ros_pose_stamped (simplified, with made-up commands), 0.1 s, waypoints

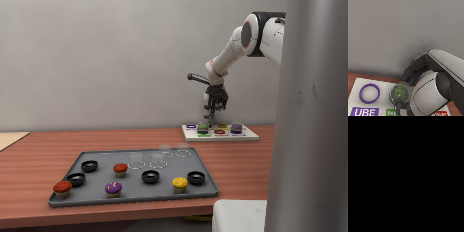R 946 109 871, 9 11 -99, 96 -28 6, 52, tips 21 30 176, 34 104 178, 9 102 178, -14 59 84, -30 57 76. Base. Camera -215 249 1143, 97 2 -22, 3 -100 0
pose: {position: {x: 0.9462, y: 0.1087, z: 0.8707}, orientation: {x: -0.797, y: -0.599, z: -0.070, w: 0.018}}
gripper: {position: 0.0516}
thumb: {thumb_x: 0.0212, thumb_y: 0.0303, thumb_z: 0.1764}
index: {index_x: 0.0342, index_y: 0.1040, index_z: 0.1781}
middle: {middle_x: 0.0090, middle_y: 0.1024, middle_z: 0.1783}
ring: {ring_x: -0.0139, ring_y: 0.0591, ring_z: 0.0838}
little: {little_x: -0.0304, little_y: 0.0574, little_z: 0.0761}
base: {forward: 0.0000, left: 0.0000, turn_left: 0.000}

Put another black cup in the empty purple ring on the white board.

pose: {position: {x: 0.9462, y: 0.1087, z: 0.8706}, orientation: {x: -0.801, y: -0.594, z: -0.070, w: 0.014}}
gripper: {position: 0.0529}
thumb: {thumb_x: 0.0213, thumb_y: 0.0291, thumb_z: 0.1764}
middle: {middle_x: 0.0090, middle_y: 0.1035, middle_z: 0.1782}
ring: {ring_x: -0.0139, ring_y: 0.0571, ring_z: 0.0898}
little: {little_x: -0.0294, little_y: 0.0554, little_z: 0.0801}
base: {forward: -0.0003, left: 0.0004, turn_left: 0.000}
